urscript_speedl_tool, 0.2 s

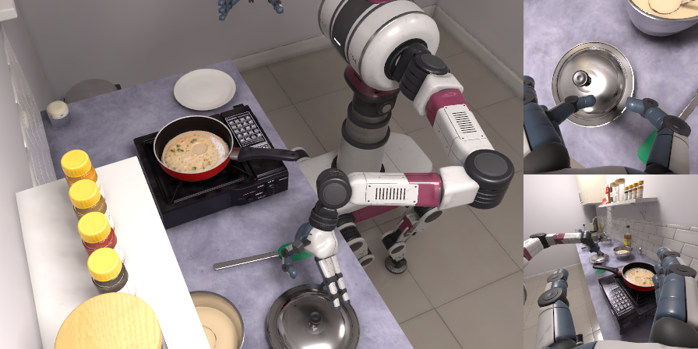R -33 798 1231, 0 7 -100, -100 0 0, 126, tips 0 -75 145, 23 74 147, 0 74 147, -23 74 147. L 86 1079 589, -26 83 -50, -74 16 65, 40, tips 0 30 129, 23 -102 129, 0 -28 131, -23 -100 132. Camera 1176, 0 77 64, 100 0 0

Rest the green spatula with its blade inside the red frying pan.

speedl(in_tool([0.000, 0.000, 0.000, 0.00, 0.00, 0.00]), a=5) # right
rq_move(0) # right
set_thumb([0.000, 0.000, 0.000]) # right
set_index([0.000, 0.000, 0.000]) # right
set_middle([0.000, 0.000, 0.000]) # right
set_ring([0.000, 0.000, 0.000]) # right
speedl(in_tool([-0.001, 0.111, 0.002, -0.16, -0.56, 0.41]), a=5) # left
rq_move(174) # left
set_thumb([0.000, 0.000, 0.000]) # left
set_index([0.000, 0.000, 0.000]) # left
set_middle([0.000, 0.000, 0.000]) # left
set_ring([0.000, 0.000, 0.000]) # left
